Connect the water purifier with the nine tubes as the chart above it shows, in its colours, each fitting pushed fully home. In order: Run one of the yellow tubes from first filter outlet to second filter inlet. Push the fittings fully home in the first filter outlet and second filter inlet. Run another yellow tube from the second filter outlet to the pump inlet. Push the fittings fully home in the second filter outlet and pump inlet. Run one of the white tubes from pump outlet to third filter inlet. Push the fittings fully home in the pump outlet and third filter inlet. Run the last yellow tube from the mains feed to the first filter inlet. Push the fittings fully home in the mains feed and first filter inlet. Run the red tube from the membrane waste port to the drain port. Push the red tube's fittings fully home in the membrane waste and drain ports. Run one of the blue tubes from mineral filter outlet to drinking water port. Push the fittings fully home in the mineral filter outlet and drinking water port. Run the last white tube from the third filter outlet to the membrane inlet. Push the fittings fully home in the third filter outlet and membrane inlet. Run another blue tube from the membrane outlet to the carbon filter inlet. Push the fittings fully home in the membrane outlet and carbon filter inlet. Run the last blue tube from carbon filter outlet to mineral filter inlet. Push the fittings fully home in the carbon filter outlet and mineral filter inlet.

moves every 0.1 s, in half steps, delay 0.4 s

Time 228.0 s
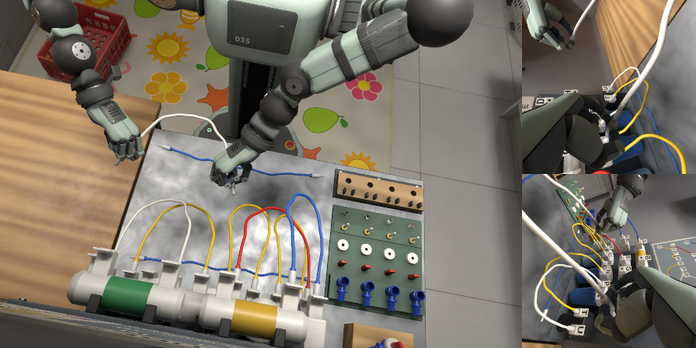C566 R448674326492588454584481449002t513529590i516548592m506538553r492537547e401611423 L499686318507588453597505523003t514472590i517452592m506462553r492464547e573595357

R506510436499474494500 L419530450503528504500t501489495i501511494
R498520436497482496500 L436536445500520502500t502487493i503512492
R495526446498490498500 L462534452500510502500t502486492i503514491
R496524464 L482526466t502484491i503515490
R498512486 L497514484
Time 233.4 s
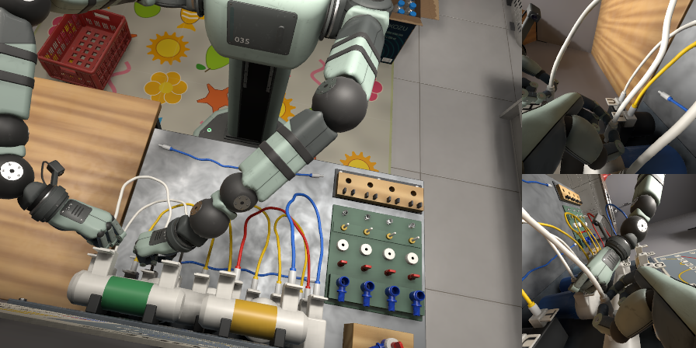C566 R445682285519588457596473487003t515528591i515548592m506538553r492537547e414623379 L464701281488590458599508488003t514472590i516452591m506462553r491463547e546630341

R502496500t501509496 L507498495t502484492i503515490
R499498496496500503500t501511495i502490494 L509498490
R499500492t501512494i502489493 L508500489
R496500490t501514493i503487492 L508500489500498500500
R499500494t501515493i502486491
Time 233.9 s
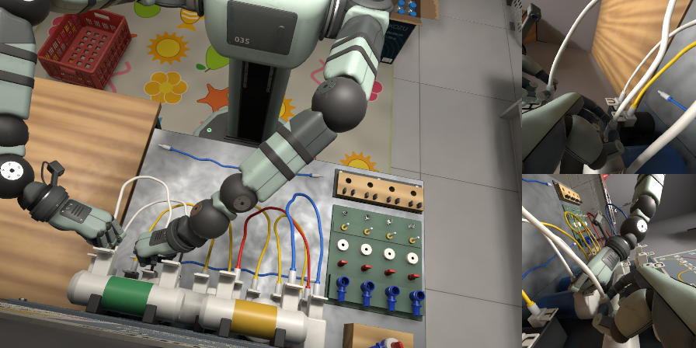C566 R445681285519588455595473487003t515528591i515548592m506538553r492537547e413623379 L464702281487590459599508488002t514472590i515452592m506462553r491463547e546631341

Rt501516492i501484490 L508500497
R505500503i503484489 L506500501
R505498507 L505500505
hold
hold
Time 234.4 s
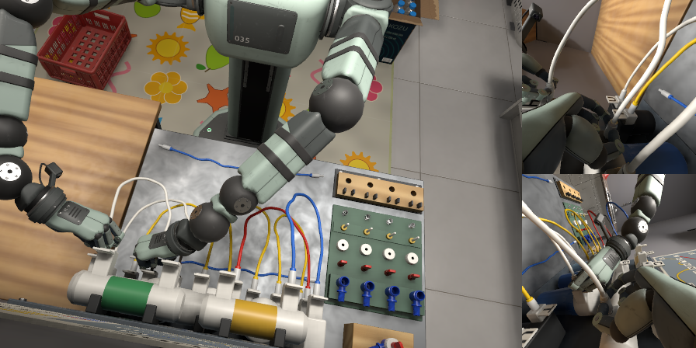C566 R444681284518587454596474488002t515528590i516548592m506538553r492537547e414624378 L464701279488590459599508488002t514471590i516452592m506462553r491463547e546632341

Rt501512494i503488492 Lt501488494i502512493
Rt500504498i501495498 Lt500496498i500504498
Rt500499500i500501500 Lt501500500i501500500
Lt501501500i501499500
Rt500499500i500501500 Lt500501500
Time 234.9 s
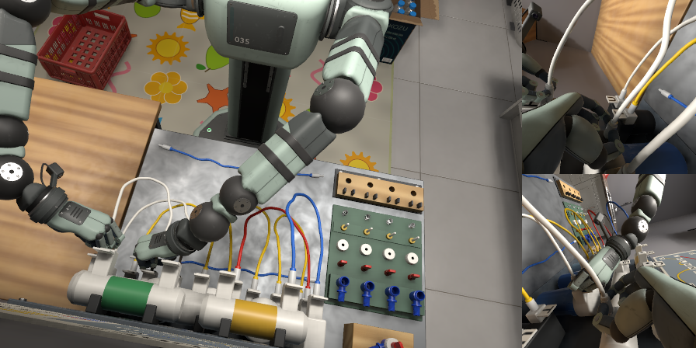C566 R445681284518587454596474488002t515528590i515548592m506538553r492537547e414623378 L464701279488590459599508489002t514471590i516452592m506462553r491463547e546631341

Rt500499500i500501500 Li500499500
Rt500497500i500503500 Lt500503500i500497499
Rt500495501i499505500 Lt499504501i499496500
Rt500496500i500503500 Lt500503500i500497500
Rt499500500i499503500m500499504r500498504 Lt500500499i500499500
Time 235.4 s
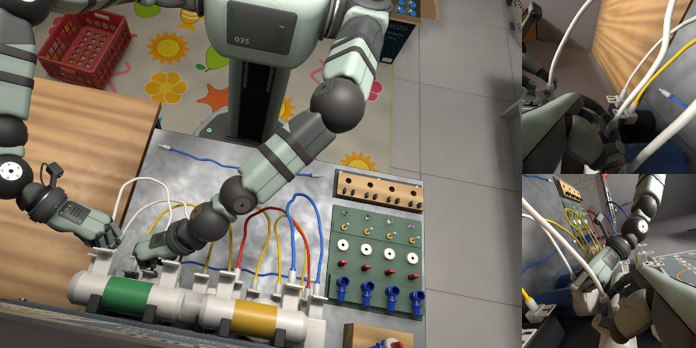C566 R445681284518587454596474488005t515526591i515549592m506538553r492537547e414623379 L464701279488590459599508489004t514473590i516451592m506462553r491463547e546631341

R504500510i500501499m500500505r500498505 L506500509t500498499
R505500515498504500500m500500505r500498506 L507500515498502500500
R507500519496508501500t500501500m500500505r500499504 L508500523494504501500i499499500m500501503r500501503
R508498523494510503500m500499504r500500503 L509500529492506501500t501500501m500501506r500501504
R508500523494508503500m500499504r500500502 L509498529494506501500m500502506r500501504e503526493
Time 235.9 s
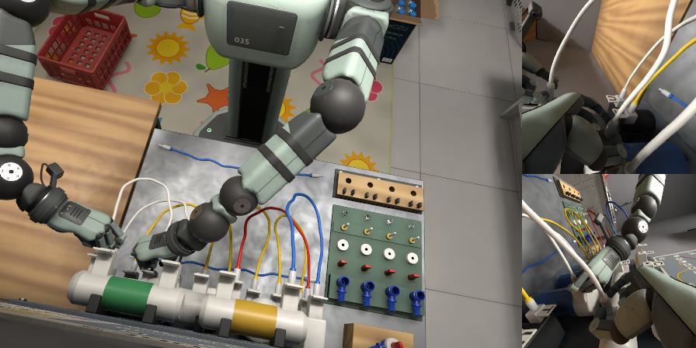C566 R445681283518587454596474488012t515522591i515554592m506538553r492536547e414623379 L464701279488590459599508489010t514477590i516447592m506462553r491463547e546631341

R505500517 L507498519496504501500m500500505r501501504e497532492
R503500508500502500500 L508502509m500500504r501501504
Lr500501504
hold
Rt500501500i500499500 L503500506t500498500i500502500m500500501
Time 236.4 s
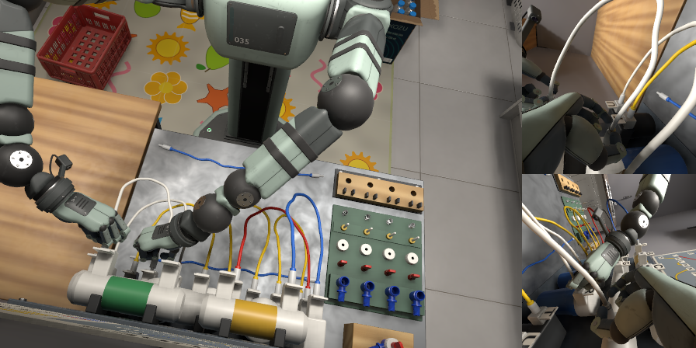C566 R445681287515586450595474483009t515524591i515555591m506537561r492534555e412619383 L465701283486588455598508484008t514475590i515446592m506464558r491465550e549628341

R504498510t500505500i500495500 L503500508500500502500t500495500i500505500
R504500510498500502500 L503502508i500505500
Ri501495500 Li500505500
Ri501495500 Li501505500
Ri500495500 Lt500498500i501505500
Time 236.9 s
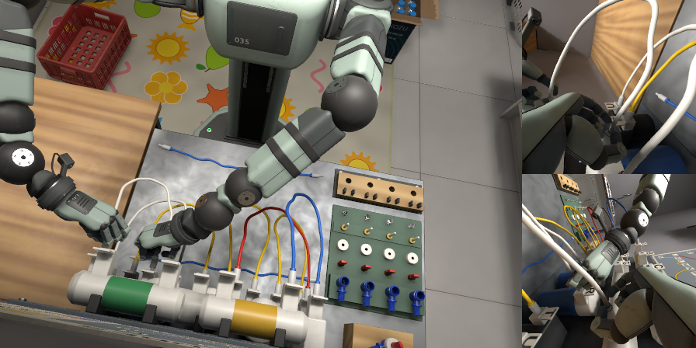C566 R445682287514586450595474482009t515524591i515555591m506536562r492534555e411619384 L465701284485588455598508484008t515475591i515446592m506464562r491466555e550628340

Rt500502499i500495500 L503500506t500497500i501505500
Rt500504500i501495500 Lt500496500i501505499
R501498504t500505499i501495499 Lt500495499i501506498
R500498498t500506499i501495498 L504500497t500499499i500502499
R499500494t500503498i500497498 L503500491t501493496i501507495m500500499r500500499
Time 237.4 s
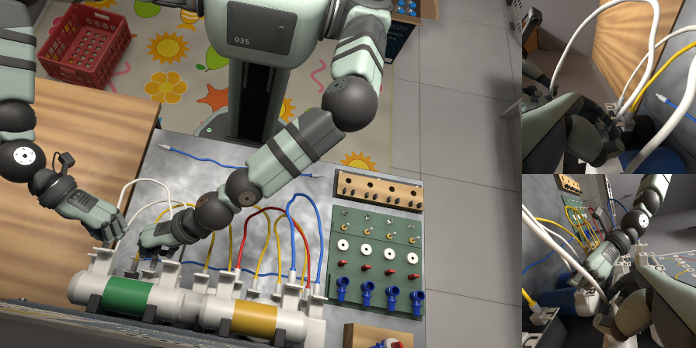C566 R446682288514585450595474482001t515528591i516547592m506536562r492534555e411619384 L465701284485588455598509484000t515471591i516454592m506464562r491466555e550628340

R501500494t500509495i501492495m500500498r500500499 Lt501488493i502512492m500500497r500500497
Rt501514492i502488492m500500497r500500497 Lt501485491i502514490
Rt502516491i503486491 Lm500500497
Rm500500497 Li503514490m500500497r500500498
Rm500500497r500500498 Lr500500498
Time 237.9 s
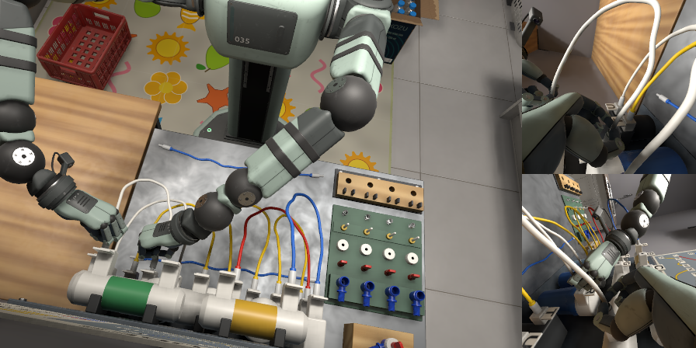C566 R445682287514586450595474482000t515529592i516544592m506536562r492534555e412619383 L465701284485588455598509483000t515470591i516455593m506464562r491466555e549629340

Rr500500498 L503500495m500500497r500500498
R501498496m500500497r500500498 L503500493r500500498
R501498494r500500498 L503498491m500500497r500499498
R500498490m500500497r500500498 L504498487i503514491r500499498
R497498484r500501498 L505500483m500499498r500499498
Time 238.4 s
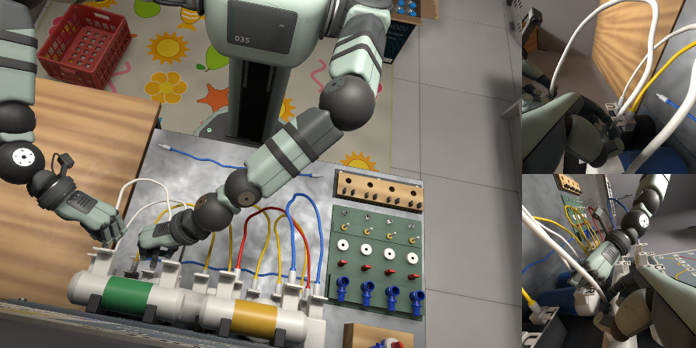C566 R445682287514586450595474482000t515530591i516544592m506536558r492534552e412620383 L465701284485588455598509483000t515470590i516455592m506464557r491466551e549630340

R497500482m500501498r500501498 L505500479
R496500478 L504500477r500499499
R496500478r500501499 L504500475r500499499
R494500479t501515492 Lt501485493
L506500477
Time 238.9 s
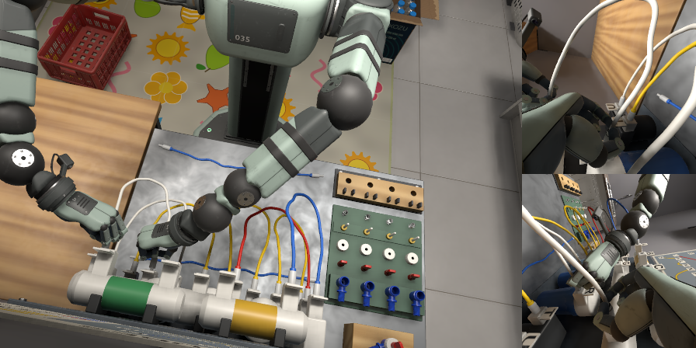C566 R446681287514586450595474483000t515530591i516544591m506537554r492535548e412620382 L464701283485588455598509483000t515470590i516456592m506463553r491465548e548631340

hold
hold
hold
R497498494 L507500493
R501500504 L509500503
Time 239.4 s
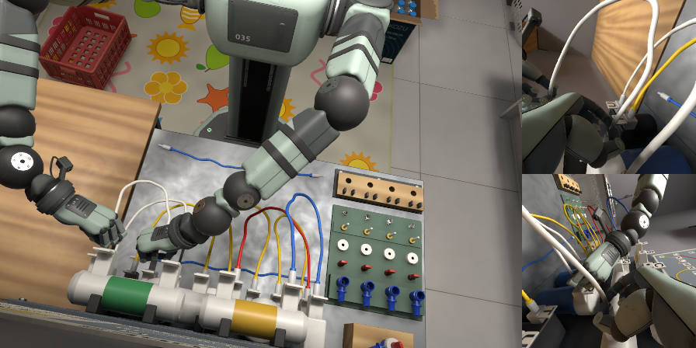C566 R445681285514586451595474483000t515529590i516544591m506538553r492536547e413621380 L464701282484588456598509483000t515470590i516456591m506463553r491464547e547632340

R502500514 L508500513
R504500522 L509500519
R505500519500500500500 L509500519
R505500515
hold
hold
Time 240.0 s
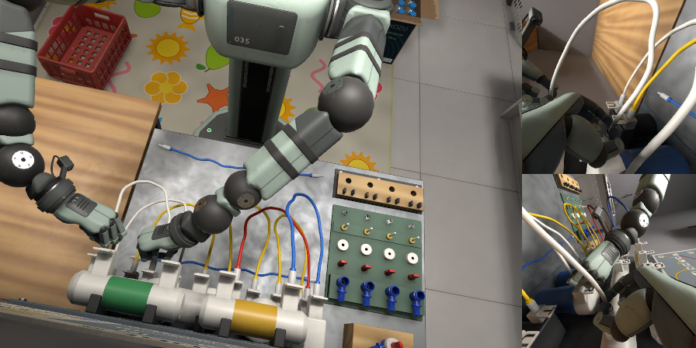C566 R445681286514585450595474482000t515529591i516544592m506538553r492536547e412620382 L464701283485588455598509484000t515470590i516455592m506463553r491464547e549630340

Ri503487491
Rt501511494i502492494m500500502r500500501 Lt501490494i502509493m500500502r500501502
Rt500501498i500503498m500498504r500499504 Lt500500497i500498497m500500505r501502505
Rt500495499i499510499m499499508r500499504 Lt500506499i499490499m499499506r500501506
Rt500493499i499511499r500498506 Lt500508500i499490499m500500503r500501505
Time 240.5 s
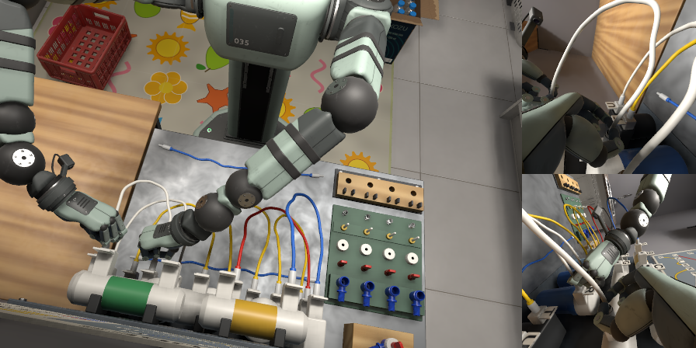C566 R446682287514585450595474482000t515529591i516544592m506538553r492536547e411619384 L465701283485588455598509484000t515470591i516455593m506463553r491464547e550628340

Rt501493500i499509501r500499505 Lt500508501i499491501m500500502r500501504
Rt500497500i499503500m500500502 Lt500503501i500497501m500500502
Lm500501504
R503500504m500500501 L503502504t500499500i500501500
R500488514 L506490511
R498474525500504502500 L510476523500498500500
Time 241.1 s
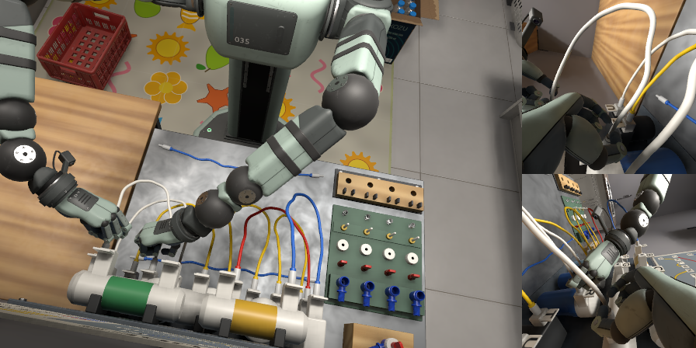C566 R446681288514585450595474482008t514525590i515554591m505536561r492534553e411619385 L465701285485588455598509484009t515475590i515446591m505462559r491466553e550628341

R501462542500512502500e494490515 L521462541498490500500
R504458560501522504500 L532458562498482498500
R509466569503530506500 L544466574498472498500
R514476573503534506500 L553478578499464496500
R516490572503536508500 L561490577499462496500e515468516
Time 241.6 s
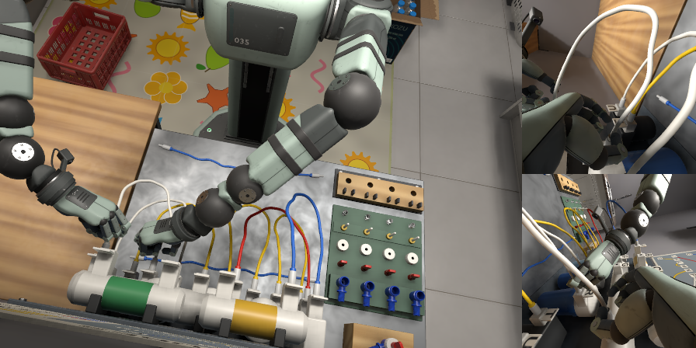C566 R445680289514586450595474482010t514523590i514556591m505536562r492534555e411617387 L465700285485588455598509484010t515477591i515445592m505463562r492466555e551625341

R515502570503538508500 L562496573499462496500e508474515
R515514566503538508500 L570502568499462496500e501478516
R514526563505538505500 L575506561497462496500e493480517
R511540557505538505500 L580512554497460496500e488488514
R510550551505538505500 L584516545499460496500e483494509
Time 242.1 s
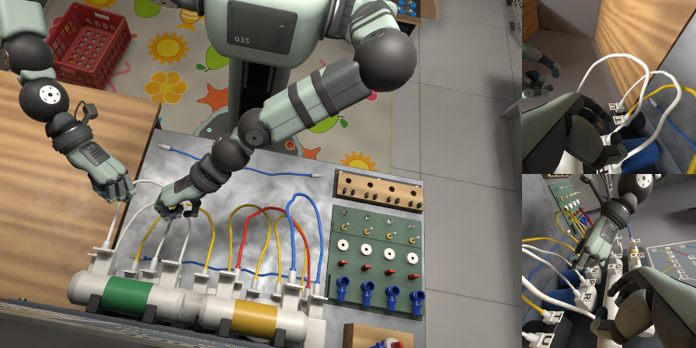C566 R447672306497587450588478457010t514523590i514556591m505536562r492534555e407607406 L477691304499587451599507510010t515477591i515445592m505464562r492466555e559608348

R509558543503538508500 L587524537499460496500
R508562537503538508500 L587528526499460496500
R507566533505538507500 L591532522499460496500
R505564530505538505500 L590532516499460496500
R506566527503538506500 L589534512499460496500
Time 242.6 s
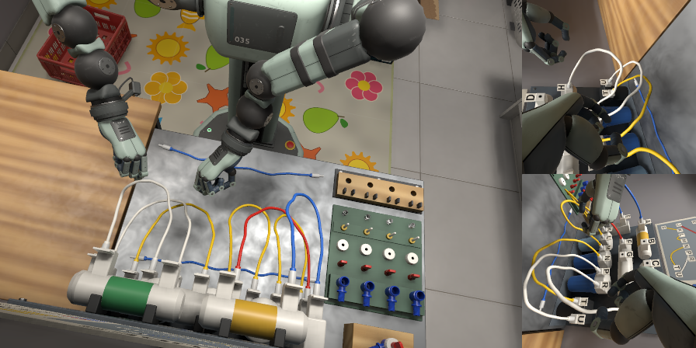C566 R450680321476588458569484429010t514523590i514556591m505536562r492534555e410602411 L497693318518586453590505543010t515477591i515445592m505464562r492466555e557600355

R507568529503538506500 L589538510499460496500
R511570531505538507500 L588540508499460496500
R511570531505538507500e668558390 L588542508500460498500e494546464
R511568529503540506500e642580412 L586542508498462498500e500550460
R507566529501540506500e605590434 L584546507497462496500e501556459
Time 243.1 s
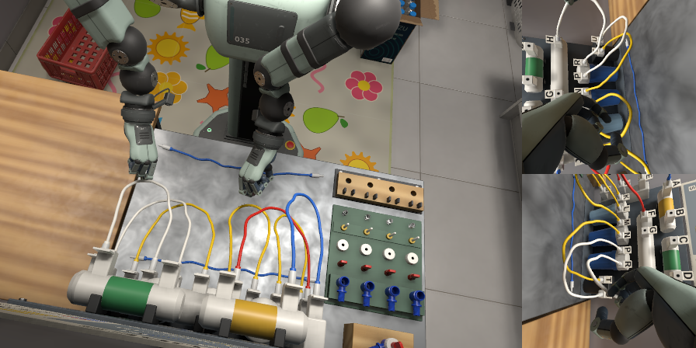C566 R450695329460587471545490411010t514523590i514556591m505536562r492534555e430594389 L519700322534585460572503569010t515477591i515445592m505464562r492466555e548600358

R505566530501540508500e560596446 L579552510497460494500e501562457
R505568530501540508500e512598449 L571560513499460496500
R505570530501538506500e491598455 L555572517499464496500
R503568530501532506500e495588466 L540582520497470496500
R503556528501520504500 L521572519498480498500
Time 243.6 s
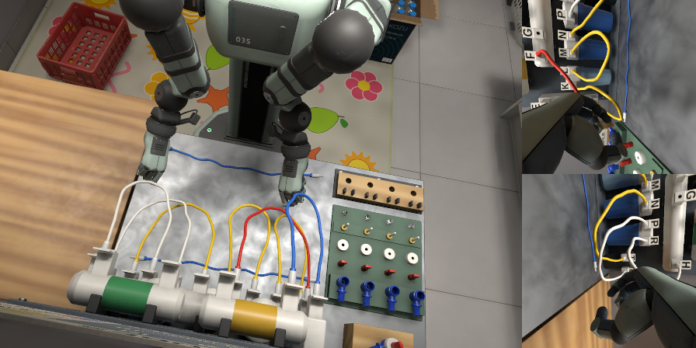C566 R452714336448585491510496401010t514523590i514556591m505536562r492534555e473608364 L545712322549583476541502591010t515477591i515445592m505464562r492466555e541609353

R504544524500512502500 L511554518500488498500
R505524515 L502528514
L500510510
hold
R501502506
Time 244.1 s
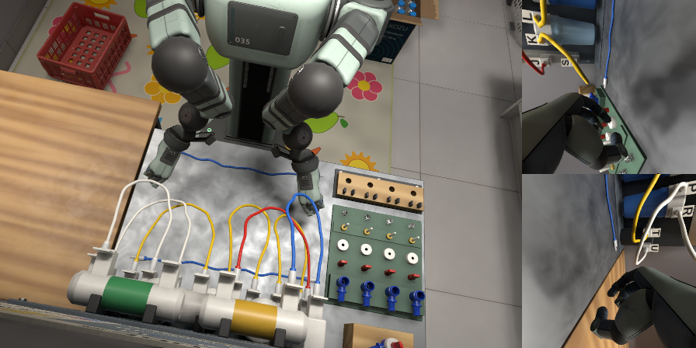C566 R452731343444582508481497402010t514523590i514556591m505536562r492534555e480631355 L558730325557582490513503599010t515477591i515445592m505464562r492466555e535630346

B499500500
B491500500
B476501499
L500500512498500500500 B460501498
B451501498
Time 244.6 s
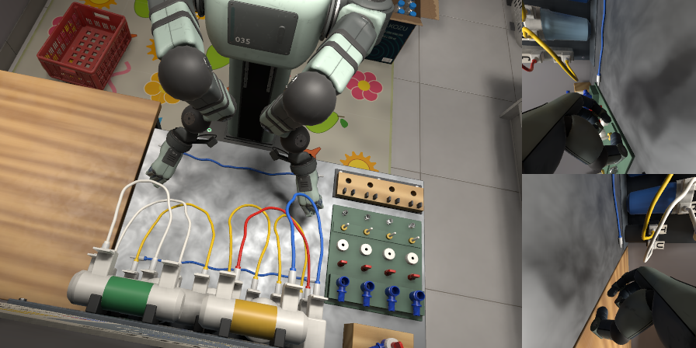C566 R452734344444582509479497402010t514523590i514556591m505536562r492534555e481634355 L559733326557581491511503599010t515477591i515445592m505464562r492466555e534634345

B450501499
R501502508 L501502508 B457502499
B471501499
hold
R498510490
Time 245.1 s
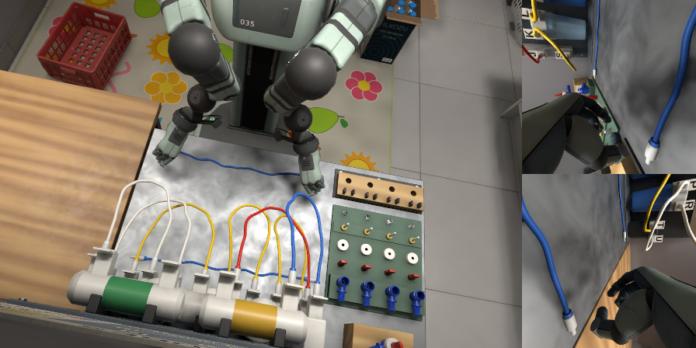C566 R455733362444582509479497402010t514523590i514556591m505536562r492534555e484634369 L561733344557581490512503599010t515477591i515445592m505464562r492466555e536634360

R496508490 L496508490
hold
R502498510
hold
hold
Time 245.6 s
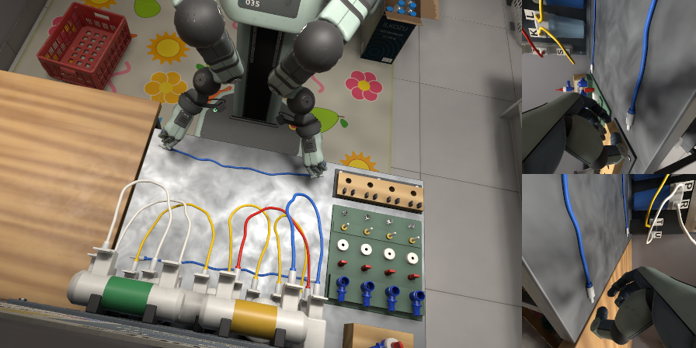C566 R457733371443582510479497402010t514523590i514556591m505536562r492534555e485635381 L563733353557581490512503599010t515477591i515445592m505464562r492466555e539635371

hold
hold
hold
R500502502 L500502502
R499512496 L498512498
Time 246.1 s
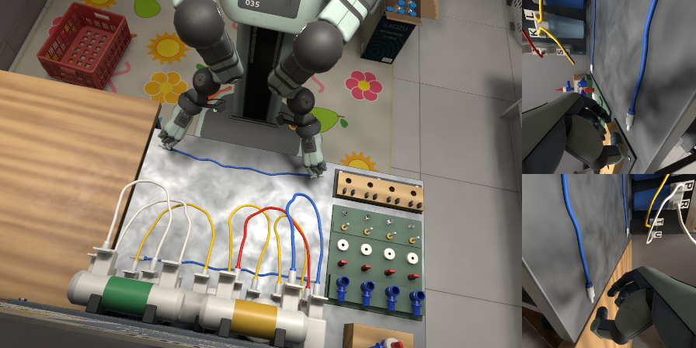C566 R457733371444582510479497402010t514523590i514556591m505536562r492534555e485635381 L563733353557581491512503599010t515477591i515445592m505464562r492466555e539634371

R496524489 L497526494
R496536487 L497538494
R496540487500498500500 L497540494
R499532494 L498532498498498502500
R500520500 L498522502
R501510504 L499510504500500500500
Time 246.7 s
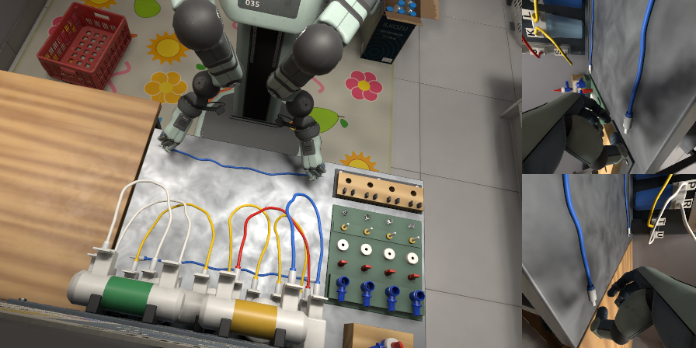C566 R456736369443582510478497402010t514523590i514556591m505536562r492534555e484636381 L562735351557581491512503599010t515477591i515445592m505464562r492466555e540637371

L501504504
R501502504
hold
hold
hold
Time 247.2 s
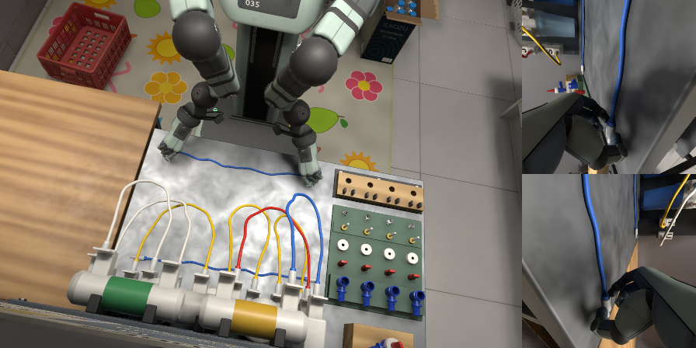C566 R456742367443582510479497402010t514523590i514556591m505536562r492534555e483642380 L562742350557582491511503599010t515477590i515445592m505464562r492466555e539643370

hold
L499502506
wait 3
R501504506t500503500i500497500 L501504504t500497500i500504500
R501508506t500505500i500496500 L500506502t500496500i500505500
Ri500496500 Li501505500
Ri501496501 Lt501497500i501505500
Ri501496501 Li501505500
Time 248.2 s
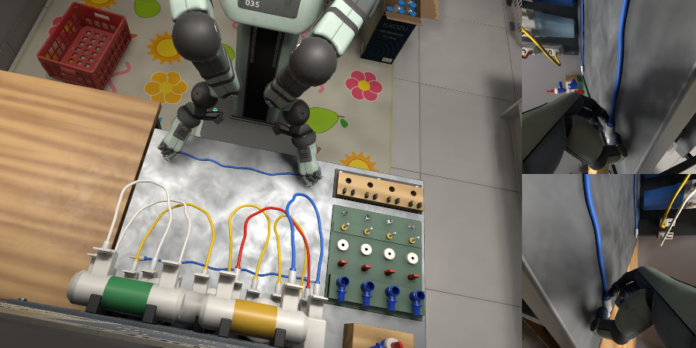C566 R456743367443582510479497402010t514523590i514556591m505536562r492534555e483642380 L562742350557582491511503599010t514477590i515445592m505464562r492466555e539643370

Ri501495500 Lt500503500i500501500
Rt500497500i500499500 Lt501497498i501505497m500500499r500500499
Rt501503498i501495497m500500499r500500499 Lt501490495i502510494m500500497r500500498
Rt502510495i502490494m500500497r500500497 Lt502485493i503513492r500500497
Rt502514493i503486492 L501502506m500500497
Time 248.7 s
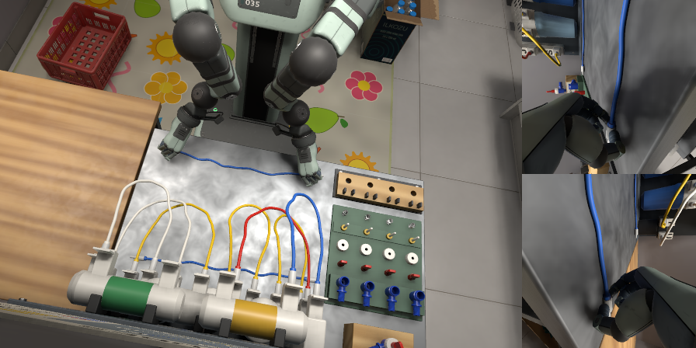C566 R456743367443582509479497402004t514528590i515552592m505536562r492534555e483643380 L562742350557582491511504599004t514473590i515450592m505464562r492466555e539643370

R501498504m500500497 L501498506t503485493i503514493m500500497r500500498
R501492504t502514493m500500497r500500498 L501492504t503485492r500500498
R501484504t502513494i502488494r500500498 L500484502t502489495i502510495m500500497r500500498
R503478504t501508496i501493497m500500497r500500498 L501476504t501493496i501506497r500500498
R503474504t501506497i500495498r500500498 L501474504m500500497r500500498
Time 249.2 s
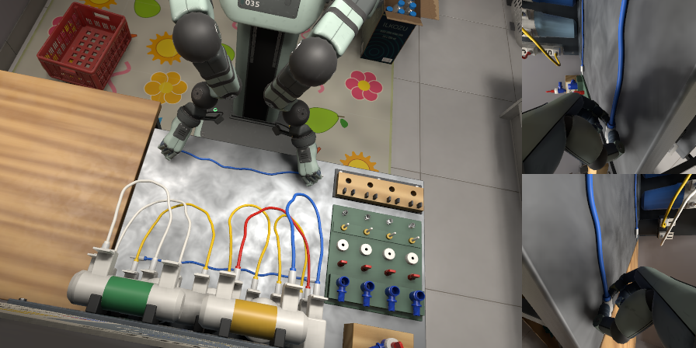C566 R456743367443582509479497402002t514528589i516549590m505536560r492534553e483643380 L562743350557582491511503599003t514472590i515451591m506463560r492466553e539643370

R501476504m500500497r500500498 L499476504r500499498
R501484504r500501498 L501486504m500500498
Rm500501498r500501498
hold
Lm500499499r500499499
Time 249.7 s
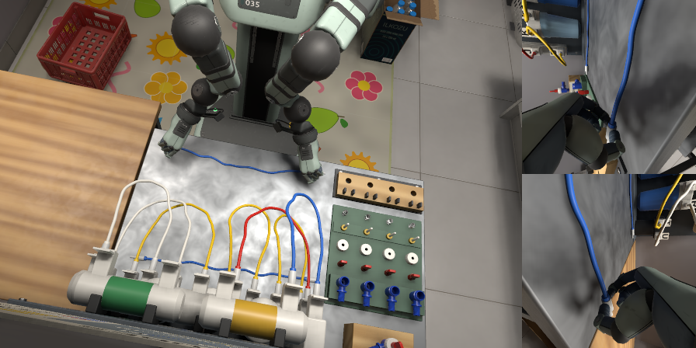C566 R456738367443582509479497402002t514528590i516549591m505536556r492534550e483638380 L562738350557582491511503599003t515473590i515452591m506463555r492466550e539638371

R501500504m500501499r500501499 L499500504
R501490504500494498500 L499488504500506502500
R500474502497486496500 L498474502500514502500
R500454502497476496500 L494456501500524502500
R502436500497468494500 L488442500503532504500
R501428496497464494500 L481434497503536504500
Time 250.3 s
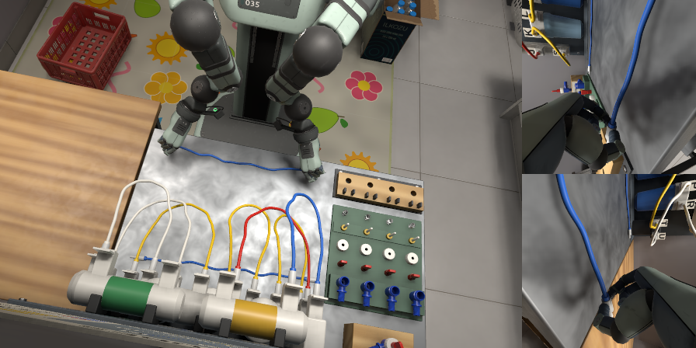C566 R456736367443582510479497402003t514528590i515549591m505537553r492535547e483636381 L562736350557582491511503599003t515473590i515452591m506463553r492465548e540636371

R501430492497464494500e406408532 L477434496503536504500e572416504
R500430490499462492500e368406549 L472438492503536504500
R502430488497462492500t501507497i501494497e337410570 L468440491503536504500
R503428483497462492500 L464440490503538504500r500499499
R505428483497464492500t501508496i501492496 L462440490503538504500t501494497
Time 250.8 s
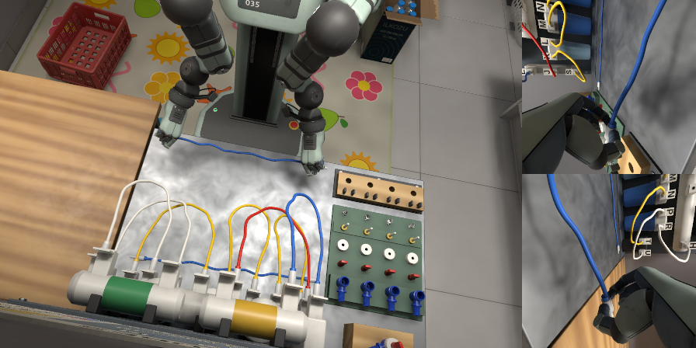C566 R456723365446584495502496400003t514528590i515549591m505538552r492536547e478621384 L559724348551583480534502594003t515472590i515452591m506462553r492464547e544622373

R507424481495462493500t501510495i502491495 L460440489501538504500t501493497
R509424478495460495500t501511494i502490494 L458440489501536504500
R509424478497460494500t502513493i503488493 L455442487503536504500t501494497
R509424478497460494500t502514492i502487492 L453442486503538504500
R510426478497462494500i503487492 L451444486503538504500
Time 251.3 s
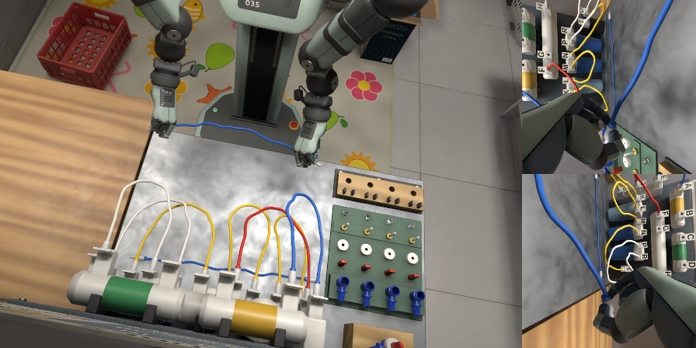C566 R456706360455587479531493405003t514528590i515549591m505538552r492536547e440601405 L551709345541585468560501580003t515472590i515452591m506462553r492464547e569602378

R510426476497462494500t502515493i503486492 L449444486503538504500t501492496i502507496
R510426476497462494500 L449444486503538504500t500494497i501506497
R512424476497462494500 L447446485503538504500t501493497
R514424475499462494500 L443446485503538504500t501491496i501508496
R514426475499462492500 L440448484503538504500t501493497i501506497
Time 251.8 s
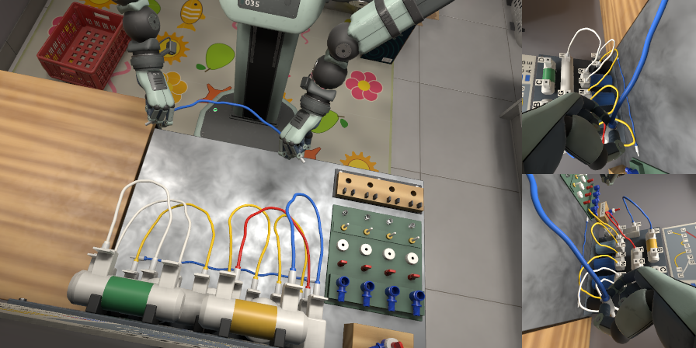C566 R459684353472588461564487424002t514529589i516548591m505538552r492536547e414604433 L537691340523587457585503552003t515472590i515452591m506462553r492464546e594597385

R514428473497462492500 L436450482503538504500t501491496i501508496
R513430471497462494500 L434454483503536504500t502490495i502509495
R510438466499462494500 L427462478503536504500t502488494i502511494
R506452461499466494500 L424476472503534504500t502487493i502512492
R494484450499472494500 L428502459503528504500t502486493i500513492
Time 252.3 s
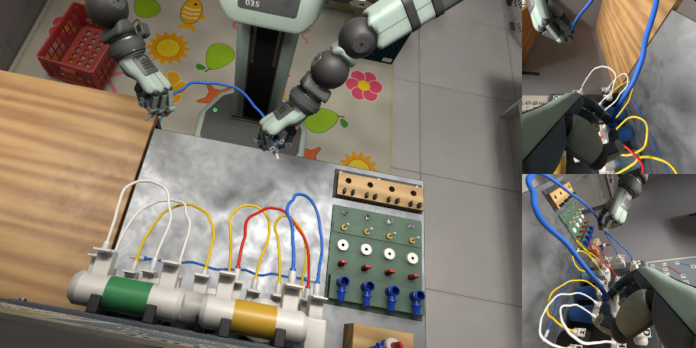C566 R462663345493588453585481451002t513529590i515548591m505538552r492536547e411606440 L522676335505589454598505520003t514472590i516452591m506462553r492464546e599597388

R486512443497480496500 L439526451503520504500
R485528450497490496500 L460536454500512502500t504485492i501514491
R490528463 L482532466i502515491
R495518485500500500500 L496518487
Rt503511495i502489494 L502506500t502486493i503513492
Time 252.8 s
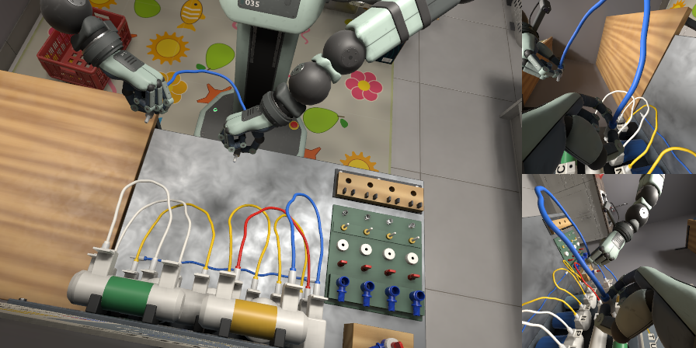C566 R464650334513587452595475480002t513529590i515548591m505538552r492536547e414605431 L503668327489590457599507489002t513472589i518452591m506462553r492464546e588600381

Rt503506498i501493497 Lt502491496i502509495
Ri501493496 Lt501493497i501507496
hold
Rt502507497
L502500502
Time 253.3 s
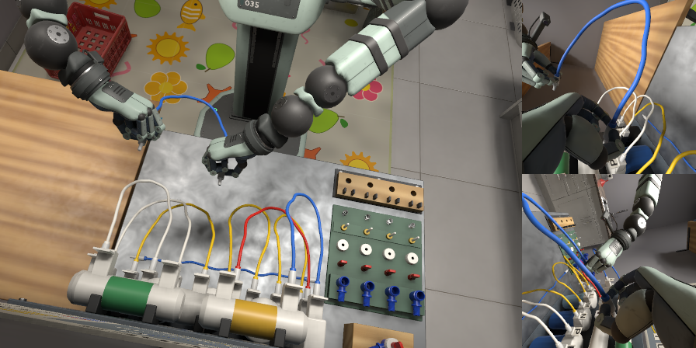C566 R462655325516586452595474485002t513529590i516548592m505538552r492536547e416608422 L496674319486590458598508484002t515472590i515452592m506462553r492464546e581606375

hold
hold
L503502504
hold
hold
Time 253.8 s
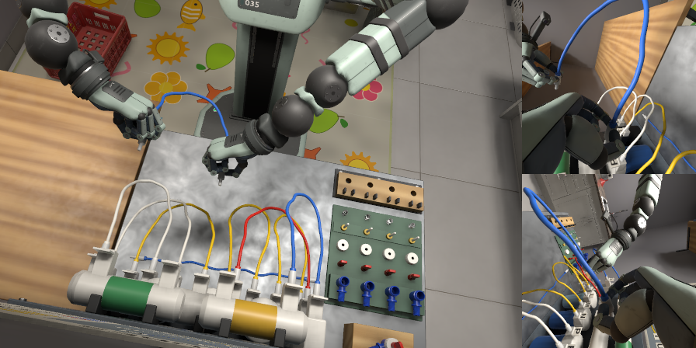C566 R461655326516586452595474484003t515528590i516548592m505538552r492536547e416608422 L497674319486590458598508484003t515472590i515452592m506462553r492464546e581606375

B503500500
B512499500
B524499500
B535499500
B543498500
B545498500
B540498500
B532499500
